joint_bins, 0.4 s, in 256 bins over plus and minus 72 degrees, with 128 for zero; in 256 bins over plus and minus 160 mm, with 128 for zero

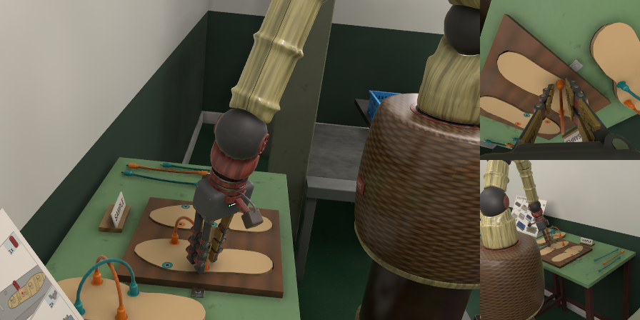R joints -31 37 35 87 -37 23 117, 544 237 49, 15 -19 -97, 77 64 0, 26. Torso joints 354. Camera 537 1000 589, -5 -91 -41, -100 1 9

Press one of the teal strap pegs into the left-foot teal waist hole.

128 121 126 133 131 129 123 50 128
